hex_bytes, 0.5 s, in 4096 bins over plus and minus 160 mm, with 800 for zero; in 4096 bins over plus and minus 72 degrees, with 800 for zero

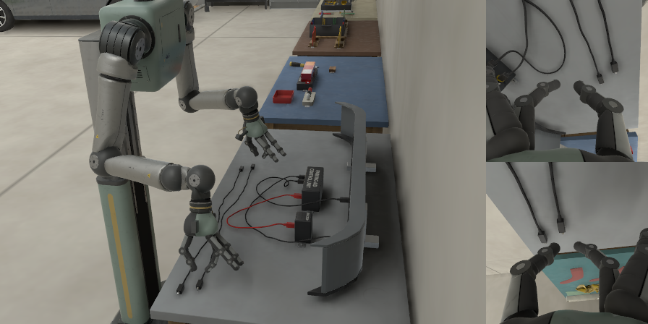R -146 828 1135, -4 94 -35, 97 -4 -22, 21, tips 0 -20 145, 23 103 129, 0 18 147, -23 103 129. L 32 785 1763, 18 98 10, -71 6 70, 20, tips 0 20 145, 23 -102 129, 0 -18 146, -23 -100 131. Base. Camera 896, -2 42 91, 100 4 0

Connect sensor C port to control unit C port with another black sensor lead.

800801800800800800D4D800800800800800800800800800800800800618BAC96D7437D9544D68800800800800800800800800800800800800800800800
